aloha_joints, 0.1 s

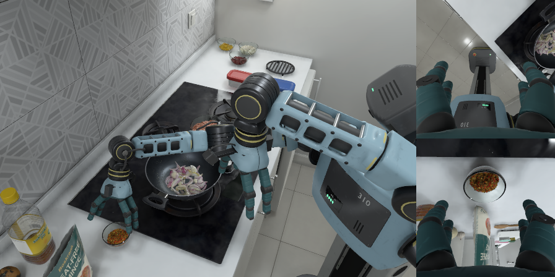R joints 72 33 -46 43 -104 81 45, 680 -301 979, 31 38 -87, -73 68 4, 112, tips 19 -66 131, 19 66 131, -19 66 131, -19 -66 131. L joints 152 -9 -126 55 -18 100 -40, 410 -49 1278, 0 0 -100, 0 -100 0, 112, tips 19 66 131, 19 -66 131, -19 -66 131, -19 66 131. Torso joints 702. Camera 668 344 1790, -31 -70 -64, -92 38 3
[2.660, -0.157, -2.192, 0.968, -0.308, 1.752, -0.703, 1.00, 0.019, 0.066, 0.131, 0.019, -0.066, 0.131, -0.019, -0.066, 0.131, -0.019, 0.066, 0.131, 1.260, 0.568, -0.799, 0.749, -1.809, 1.415, 0.784, 1.00, 0.019, -0.066, 0.131, 0.019, 0.066, 0.131, -0.019, 0.066, 0.131, -0.019, -0.066, 0.131, 0.702]

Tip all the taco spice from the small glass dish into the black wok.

[2.660, -0.157, -2.192, 0.968, -0.308, 1.753, -0.703, 1.00, 0.019, 0.066, 0.131, 0.019, -0.066, 0.131, -0.019, -0.066, 0.131, -0.019, 0.066, 0.131, 1.279, 0.532, -0.817, 0.673, -1.825, 1.398, 0.699, 1.00, 0.019, -0.066, 0.131, 0.019, 0.066, 0.131, -0.019, 0.066, 0.131, -0.019, -0.066, 0.131, 0.702]
